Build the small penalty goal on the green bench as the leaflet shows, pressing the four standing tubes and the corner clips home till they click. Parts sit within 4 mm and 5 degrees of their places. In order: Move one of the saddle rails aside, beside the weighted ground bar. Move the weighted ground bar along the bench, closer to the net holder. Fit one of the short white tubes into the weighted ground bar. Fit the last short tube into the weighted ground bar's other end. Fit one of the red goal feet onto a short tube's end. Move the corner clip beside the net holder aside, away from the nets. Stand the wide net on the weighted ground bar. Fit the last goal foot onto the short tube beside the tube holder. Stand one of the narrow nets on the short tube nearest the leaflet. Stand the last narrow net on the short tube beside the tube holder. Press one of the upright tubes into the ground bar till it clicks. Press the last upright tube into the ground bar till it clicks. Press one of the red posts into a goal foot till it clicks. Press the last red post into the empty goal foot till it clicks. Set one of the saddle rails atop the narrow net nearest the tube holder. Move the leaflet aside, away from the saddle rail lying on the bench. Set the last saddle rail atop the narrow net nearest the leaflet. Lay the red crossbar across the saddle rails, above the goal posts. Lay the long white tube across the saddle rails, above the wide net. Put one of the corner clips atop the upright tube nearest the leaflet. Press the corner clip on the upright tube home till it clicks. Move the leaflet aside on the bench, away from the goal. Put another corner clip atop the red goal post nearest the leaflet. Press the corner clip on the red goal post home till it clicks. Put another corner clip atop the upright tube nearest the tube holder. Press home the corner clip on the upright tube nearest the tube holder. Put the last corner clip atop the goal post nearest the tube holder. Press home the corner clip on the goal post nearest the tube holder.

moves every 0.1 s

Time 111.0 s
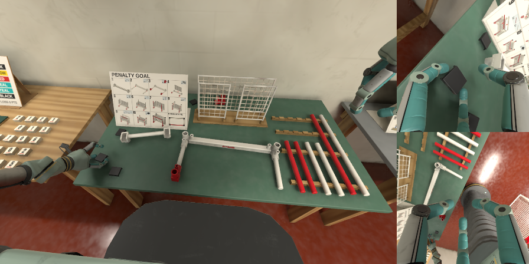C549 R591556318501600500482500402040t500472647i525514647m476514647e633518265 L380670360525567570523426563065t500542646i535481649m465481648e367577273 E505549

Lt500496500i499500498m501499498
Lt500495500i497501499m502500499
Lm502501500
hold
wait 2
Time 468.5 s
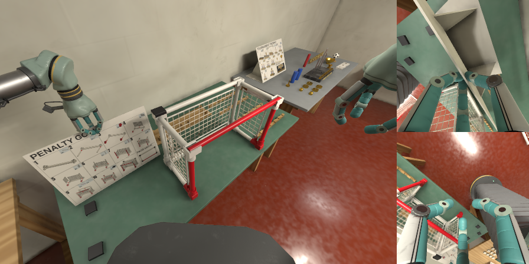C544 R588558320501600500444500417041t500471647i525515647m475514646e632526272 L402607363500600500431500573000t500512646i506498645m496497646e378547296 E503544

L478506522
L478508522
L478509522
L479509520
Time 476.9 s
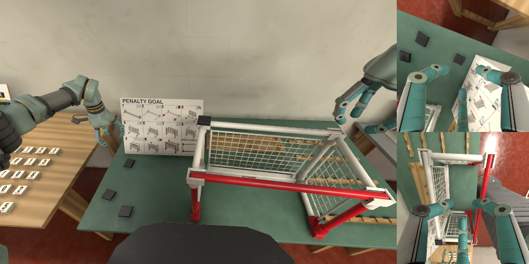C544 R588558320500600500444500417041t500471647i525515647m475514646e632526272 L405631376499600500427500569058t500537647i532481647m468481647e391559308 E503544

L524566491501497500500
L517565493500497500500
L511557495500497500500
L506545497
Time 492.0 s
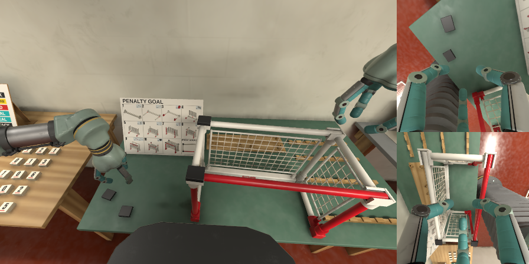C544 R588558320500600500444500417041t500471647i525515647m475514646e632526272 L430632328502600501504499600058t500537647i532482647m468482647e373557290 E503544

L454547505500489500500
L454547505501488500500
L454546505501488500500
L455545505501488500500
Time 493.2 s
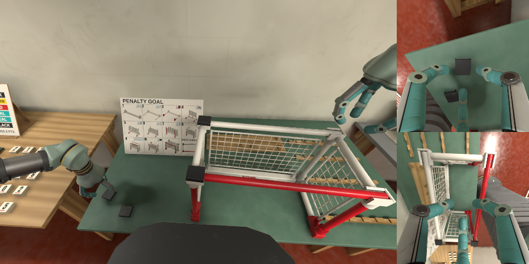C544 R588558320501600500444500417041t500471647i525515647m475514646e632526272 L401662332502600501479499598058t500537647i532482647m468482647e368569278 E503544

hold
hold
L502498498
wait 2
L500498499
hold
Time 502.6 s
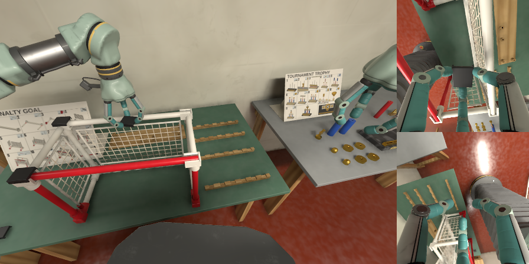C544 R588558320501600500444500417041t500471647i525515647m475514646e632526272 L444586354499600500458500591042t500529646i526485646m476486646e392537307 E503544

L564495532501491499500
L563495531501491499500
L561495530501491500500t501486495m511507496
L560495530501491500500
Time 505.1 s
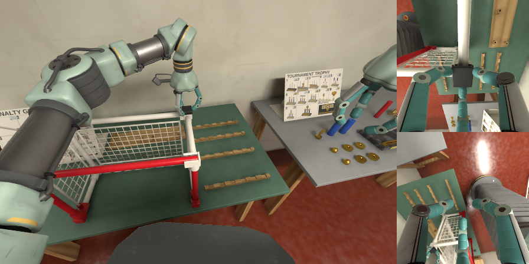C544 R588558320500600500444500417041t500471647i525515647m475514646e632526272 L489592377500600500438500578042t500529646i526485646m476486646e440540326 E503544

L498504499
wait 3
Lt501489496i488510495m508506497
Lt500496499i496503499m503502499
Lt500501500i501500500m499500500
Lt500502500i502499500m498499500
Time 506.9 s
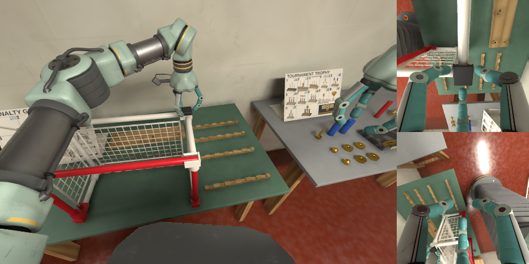C544 R588558320500600500444500417041t500471647i525515647m475514646e632526272 L489592377500600500438500578054t500535647i530483647m470483646e440539326 E503544

L481490495
L476498494
L477502495
L485503496
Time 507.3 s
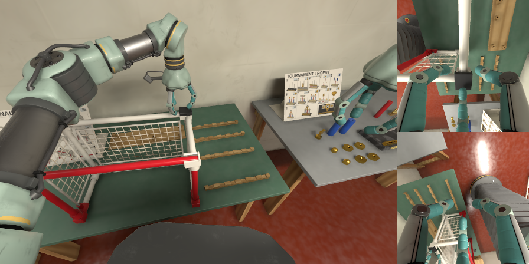C544 R588558320500600500444500417041t500471647i525515647m475514646e632526272 L482589376500600501438499578054t500535647i530483647m470483646e433538325 E503544

hold
L498500498
hold
hold
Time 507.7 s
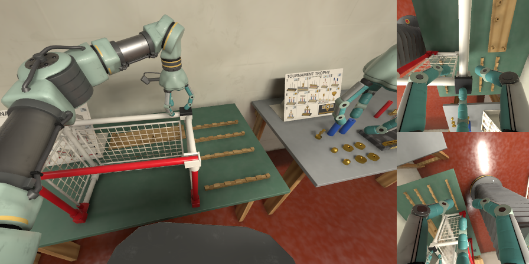C544 R588558320500600500444500417041t500471647i525515647m475514646e632526272 L481590376500600500438500578054t500535647i530483647m470483646e431539325 E503544

hold
L498501499
L498503499
L499505499
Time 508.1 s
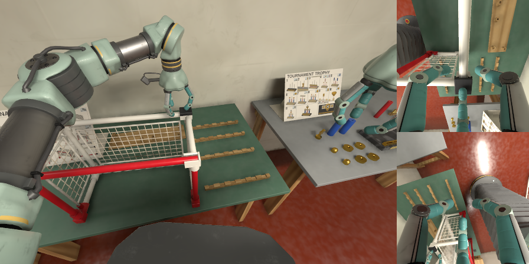C544 R588558320500600500444500417041t500471647i525515647m475514646e632526272 L481590376500600500438500578054t500535647i530483647m470483646e431539325 E503544

L499505498
L499507498m499500501
L498509499
L498510499
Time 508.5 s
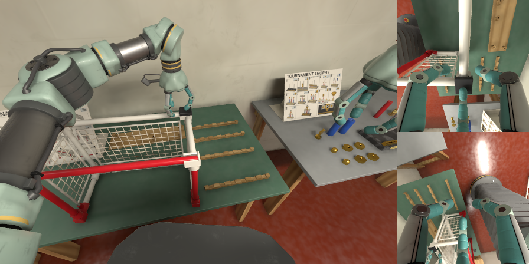C544 R588558320500600500444500417041t500471647i525515647m475514646e632526272 L481591376501600501438500578052t500535647i530483647m471484645e431540326 E503544

L498512499m498498503
L497514499m497498503
L497515499m496497504
L497516499
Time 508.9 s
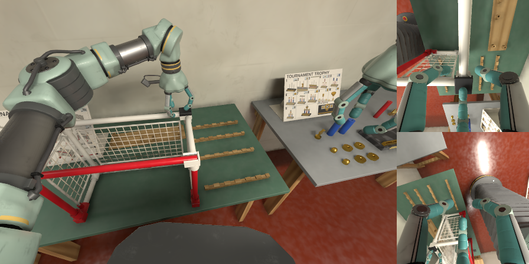C544 R588558320500600500444500417041t500471647i525515647m475514646e632526273 L481592377502600502438500578052t500535647i530483647m472484644e430541326 E503544

L498499499499500501500m495496505
L498499499499500502500m494495505
Lm493495505
Lm494496503
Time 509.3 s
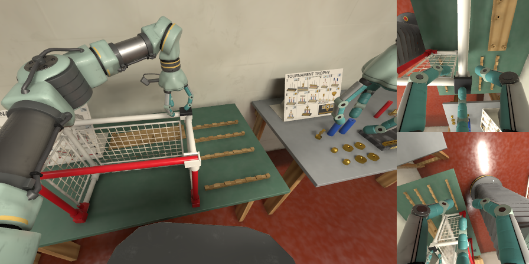C544 R588558320500600500444500417041t500471647i525515647m475514646e632526272 L481591376502600501438501578053t500535647i530483647m471482647e430540325 E503544

Lm493497502
hold
E507501
Lm493497501 E529502
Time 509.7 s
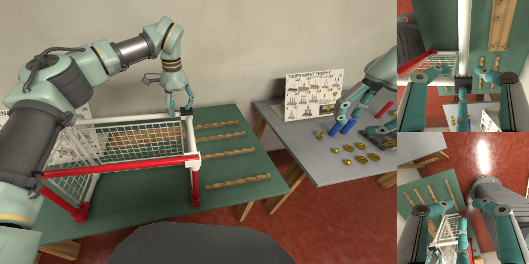C544 R589558319500600500443500418041t500471647i525515647m475514646e632526272 L481590376502600501438500578053t500535647i530483647m471483647e431540326 E503544

Lm493496501 E562505
E594507
E614509
Lm492496502 E614509
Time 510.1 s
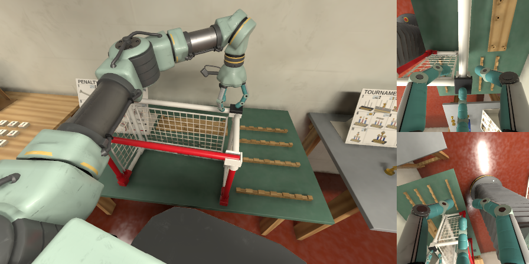C545 R616558280500600500416500445041t500471647i525515647m475514646e638526220 L538590373502600500472500596053t500535647i530483647m470483647e472539345 E525546

E595508
E561505
hold
hold
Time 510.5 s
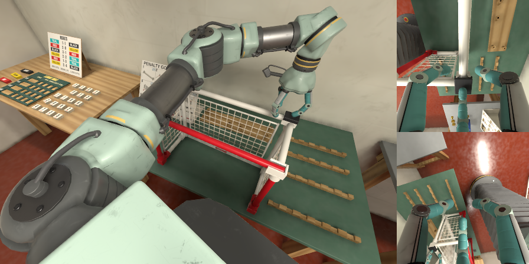C547 R625557248500600500405500469041t500471647i525515647m475514646e631525184 L574590359502600500498500600054t500535647i530483647m470482647e504538349 E541547

hold
Lm492496501
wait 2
L498489499500500502500t500502500i502499500m490496502
L495477499
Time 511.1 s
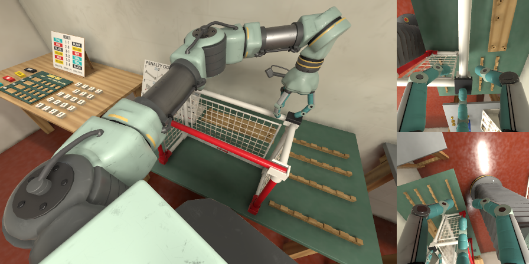C547 R625557248500600500405500470041t500471647i525515647m475514646e630525183 L575589358501600500499500600057t500535647i531483647m467481647e505538349 E541547

L478467498500497501500m495498501
L456466497500494500500m504502499
L436469497500491500500m507503499
L426473496500490500500m506502499
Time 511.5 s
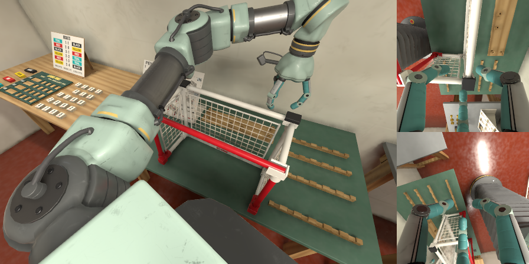C547 R625557247500600500405500470041t500471647i525515647m475514646e630525183 L563578358500600500493500600060t500537647i532482647m465480647e492531352 E541547

L423477496499490500500
L424479496499490500500
L425480499499490501500
L425482501499489501500
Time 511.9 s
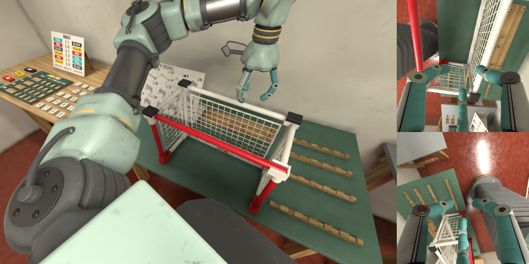C547 R625557247500600500405500470041t500471647i525515647m475514646e631525183 L537571356501600500481500598058t500537647i532482647m468481647e468528357 E541547

L424485505499489501500
L424488510499489501500
L424492516499490501500
L425495519499490501500
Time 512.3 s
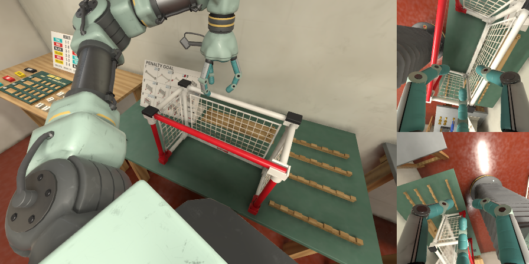C547 R625557248500600500405500470041t500471647i525515647m475514646e631525183 L511567360500600500468501595058t500537647i532482647m468481647e443528355 E541547

L426498522500490501500
L427499523500490501500
L428504523500490501500
L430509522500490501500
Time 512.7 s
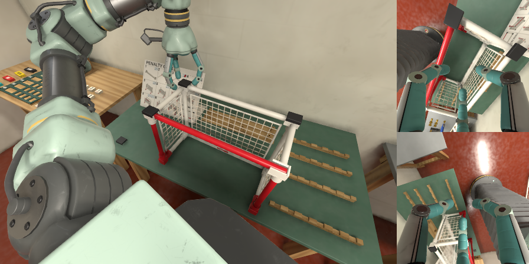C547 R625557248500600499405500470041t500471647i525515647m475514646e631525183 L485567368500600499457501590058t500537647i532482647m468481647e422532348 E541547

L434518521500490501500
L438525520500490501500
L444534518500490501500
L449540516500490501500
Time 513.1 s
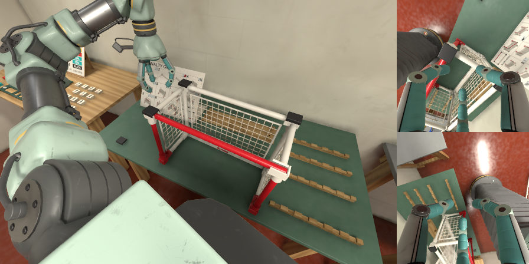C547 R626557248500600499405500470041t500471647i525515647m475514646e631525183 L463575376500600499446501584058t500537647i532482647m468481647e408541341 E541547

L454546513500490501500
L456549512501491501500
L458550511501491501500
L459550511501491500500
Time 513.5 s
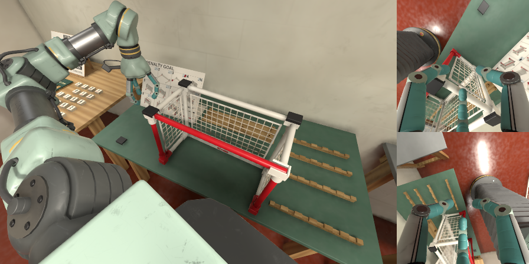C547 R626557248500600499405500470041t500471647i525515647m475514646e631525183 L447592381499600498437501577058t500537647i532482647m468481647e399551334 E541547

L460549511501491500500
L460550511500491500500
L460550511500491501500
L459550511501491501500
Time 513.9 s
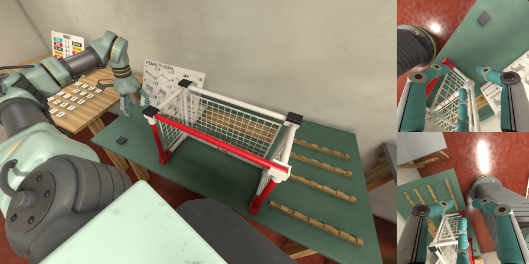C547 R626557248500600499405500470041t500471647i525515647m475514646e631525183 L435608385500600498430501571058t500537647i532482647m468481647e394556328 E541547

L459550511501491500500e495509492
L459549511501491500500e498508497
L459549511501491500500e502504503
L460549511501491501500e506497508
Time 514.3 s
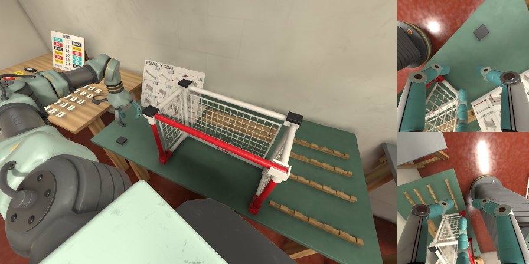C547 R626557248500600499405500470041t500471647i525515647m475514646e631525183 L419629390499600498421501562058t500537647i532482647m468481647e392558326 E541547

L460550511501491501500e511494515
L460550511501491500500
L460550511501491500500
Re500499501 L460547512501491500500e532509530
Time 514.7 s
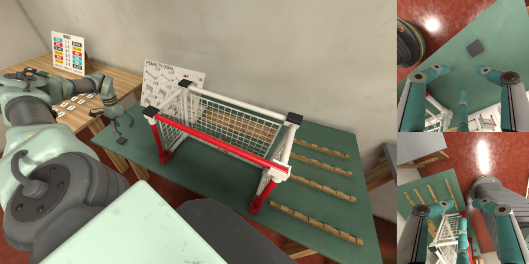C547 R626557248500600499405500470041t500471647i525515647m475514646e631525183 L404648394500600497415501553058t500537647i532482647m468481647e398557333 E541547

L465540511501493501500e533518528
L471535509501494500500e531527522
L480526505
L491512501501498500500
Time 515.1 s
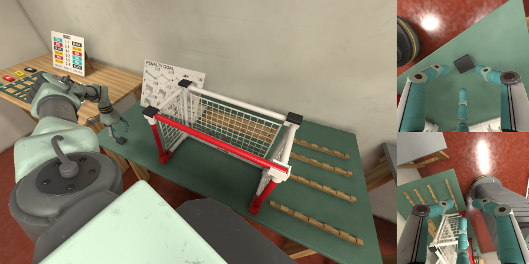C547 R626557248500600499405500470041t500471647i525515647m475514646e631525183 L394661397499600498411500546058t500537647i532482647m468481647e408563341 E541547

L498501499
hold
hold
hold
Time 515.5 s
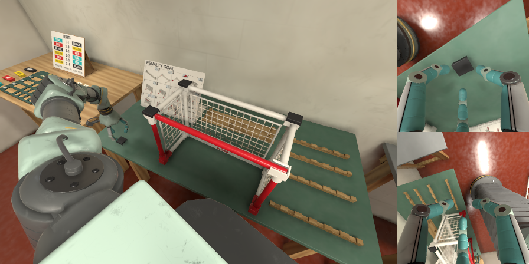C547 R626557248500600499405500470041t500471647i525515647m475514646e631525183 L393661398499600498411500546058t500537647i532482647m468481647e408564341 E541547

hold
L501498498
L502498498
hold
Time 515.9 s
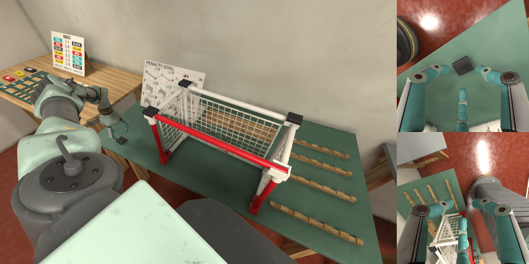C547 R626557248500600499405500470041t500471647i525515647m475514646e631525183 L394661397499600498411500546058t500537647i532482647m468481647e408564341 E541547

hold
L500498498
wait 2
L500506499501500500500
L500514499
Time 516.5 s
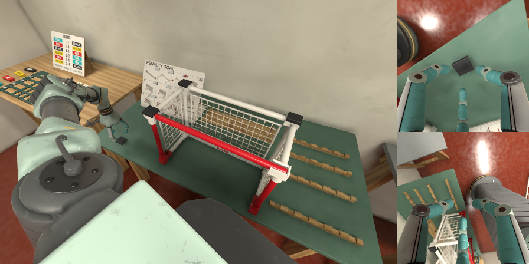C547 R626557248500600499405500470041t500471647i525515647m475514646e631525183 L394662397499600498411500546058t500537647i532482647m468481647e408564341 E541547

L500522499502500500500
L501525499
L501523499
L501520498
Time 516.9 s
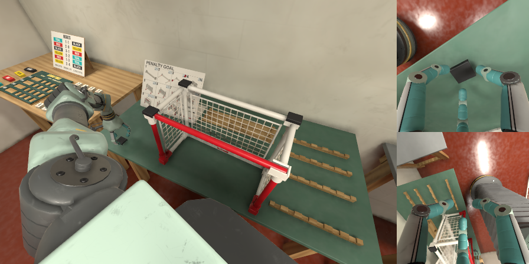C547 R626557248500600499405500470041t500471647i525515647m475514646e631525183 L394671397499600500411499546058t500537647i532482647m468481647e413571342 E541547

L500511498
hold
L500499499
hold
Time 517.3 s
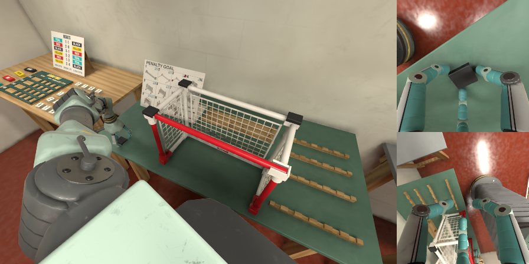C547 R626557248500600499405500470041t500471647i525515647m475514646e631525183 L394674397499600500411499546058t500537647i532482647m468481647e414575343 E541547

hold
Lt500495500i496502500m504503500
Li495502500m505503500
Lt500495500m505503500
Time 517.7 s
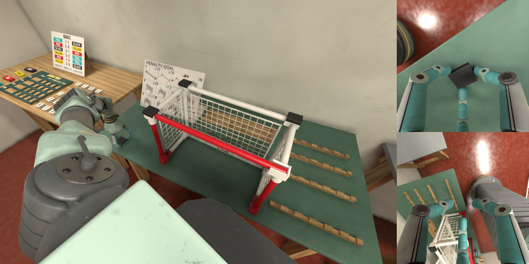C547 R626557248500600499405500470041t500471647i525515647m475514646e631525183 L394674397499600500411499546050t500533647i529483647m471483647e415575343 E541547

Lt500495500i495502500m505503500
Lt500495500i496503500m505503500
Lt500499499i499501499m502501499
Lt500495498i493504497m508505497
Lt500489496i486508495m514508494
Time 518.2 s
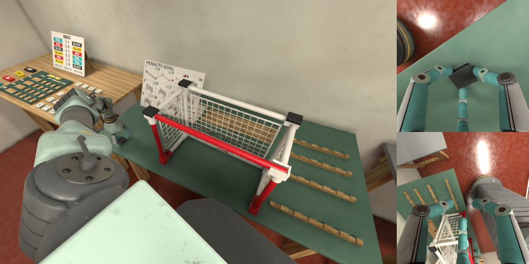C547 R626557248500600499405500470041t500471647i525515647m475514646e631525183 L394674397499600500411499546046t500530647i527484646m473485647e415575343 E541547

Lt500486495i483510493m518510492
hold
Lm517509493
hold
Li483508494
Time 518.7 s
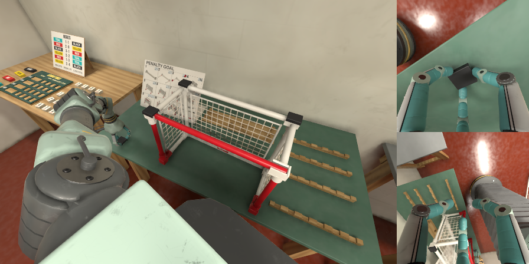C547 R626557248500600499405500470041t500471647i525515647m475514646e631525183 L394674397499600500411499546043t500529646i526485646m475486646e415575343 E541547

hold
hold
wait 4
L501484499500502499500
L503470500500505499500
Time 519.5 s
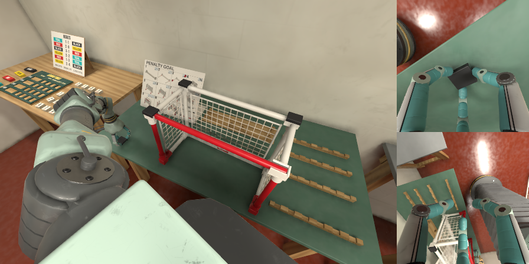C547 R626557248500600499405500470041t500471647i525515647m475514646e631525183 L394674397499600500411499546043t500528646i526485646m474486646e414574343 E541547

L508456503500518500500
L515451505500531500500
L521447507500542500500
L523445508500546500500
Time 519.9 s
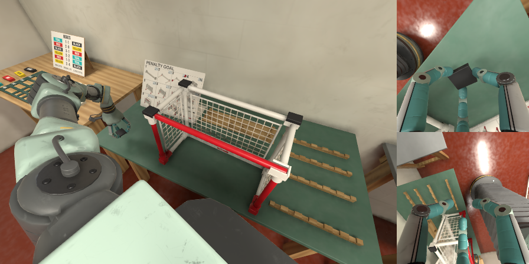C547 R626557248500600499405500470041t500471647i525515647m475514646e631525183 L398657399500600500430500571042t500528646i526485646m474486646e406561340 E541547

L523444508500548500500
L522444508500548500500
L522445508500548500500
L523445509500548500500
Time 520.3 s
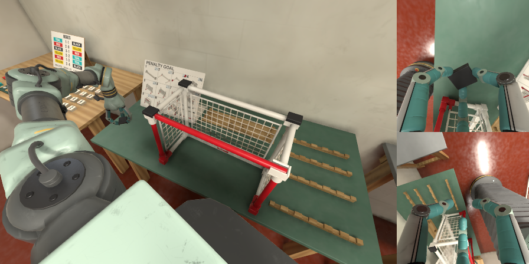C547 R626557248500600499405500470041t500471647i525515647m475514646e631525183 L406638403500600500481500598042t500528646i526485646m474486646e401556336 E541547

L523445509499548500500
L523444509499548500500
L523444508499548500500
L523445508500548500500
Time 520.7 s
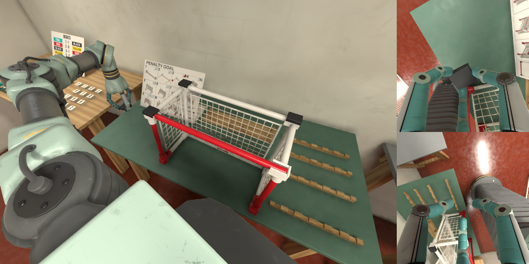C547 R626557248500600499405500470041t500471647i525515647m475514646e631525183 L414619406500600500538500592042t500528646i526485646m474486646e403553337 E541547

L523445508500548500500i483508493m517508493
L523445508500548500500e519481514
L523444508500548500500e522476516
L523444508500548500500
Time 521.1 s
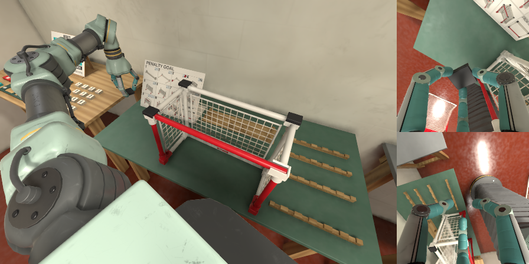C547 R626557248500600499405500470041t500471647i525515647m475514646e631525183 L422601410500600500583500556042t500528646i526485646m475485646e407547341 E541547

L523444508500548500500
L524445507500547501500
L532447500500540501500
L540452489500529501500
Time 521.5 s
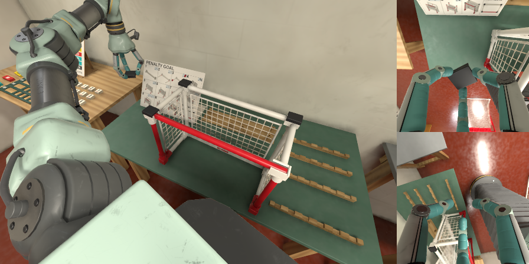C547 R626557248500600499405500470041t500471647i525515647m475514646e631525183 L431581413499600500600501503042t500528646i526485646m475485646e416537345 E541547

L550464473499508500500
L556479460499487500500
L559490452499472500500
L559496448500465500500
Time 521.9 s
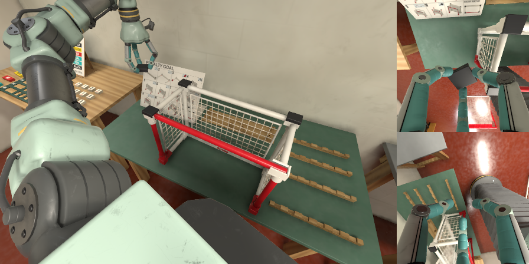C547 R625557248500600499405500470041t500471647i525515647m475514646e631525183 L450572402499600500600501507042t500528646i526485646m475485646e415534344 E541547

L559498448500463499500
L559499447500462499500
L560498447499462499500
L560498447499462499500
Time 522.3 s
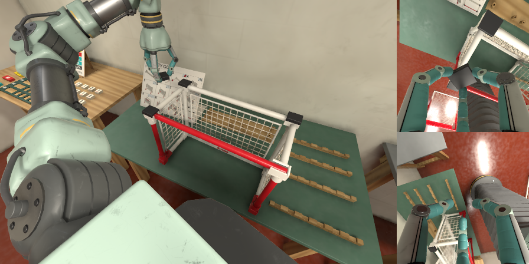C547 R626557248500600499405500470041t500471647i525515647m475514646e631525183 L471571384499600500587501549042t500528646i526485646m475485646e417536346 E541547

L560498447499462499500
L560499448499462499500t500489496i482508493m517507493
L560498448499463499500
L560498448499463499500
